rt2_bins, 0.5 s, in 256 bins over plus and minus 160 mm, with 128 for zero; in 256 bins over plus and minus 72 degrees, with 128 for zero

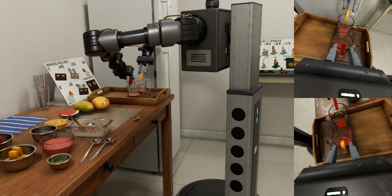R 609 -191 921, -16 66 -74, 97 24 0, 36. L 555 29 918, 20 -79 -58, -97 -24 0, 36. Base. Camera -450 1327 1178, 55 -80 -23, -83 -55 -4

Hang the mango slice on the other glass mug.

0 90 102 166 128 128 128 171 82 136 163 128 128 128 172 128 128 128
